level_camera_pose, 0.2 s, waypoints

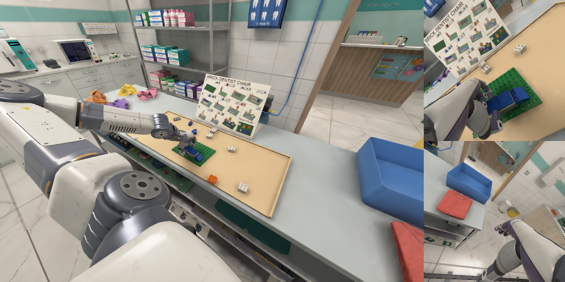R 537 210 -280, 0 100 0, 78 0 62, 96, tips 15 -12 123, 21 106 124, 4 106 125, -13 107 122, -28 104 102. L -112 480 517, 2 100 0, -56 2 -83, 13, tips 17 -28 105, 18 -68 107, 6 -45 63, -10 -43 56, -22 -42 51. Base. Head 52 39. Camera 518, 0 63 78, 100 0 0
R634553180500600500578500562096t500500500i500500500m500500500r500500500l500500500 L472620379502600500444502417013t500500500i500500500m500500500r500500500l500500500 B500500500 E500500

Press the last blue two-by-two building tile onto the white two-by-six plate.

L471620379501600500444501417000t502484494i502515493r500501500
